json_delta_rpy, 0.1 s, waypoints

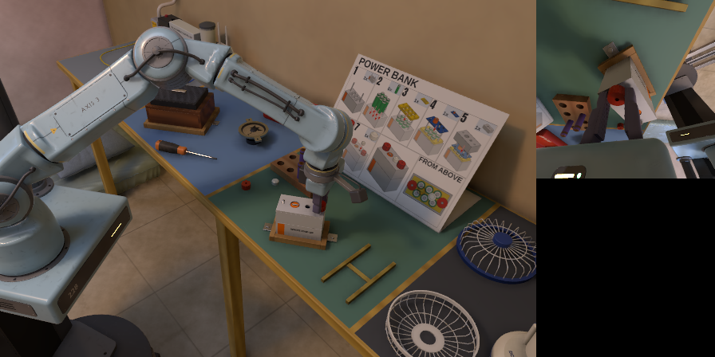R 656 193 102, 0 0 -100, -30 -95 -1, 22. Base. Camera 706 -486 725, -18 76 -63, 97 23 0

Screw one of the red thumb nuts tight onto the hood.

{"arm": {"position": {"x": -0.1, "y": -0.5, "z": -1.8}, "rotation": {"roll": 0.0, "pitch": 0.0, "yaw": 0.9}, "grip": 0.44}, "base": {"forward": 0.0, "left": 0.5, "turn_left": 0.0}}
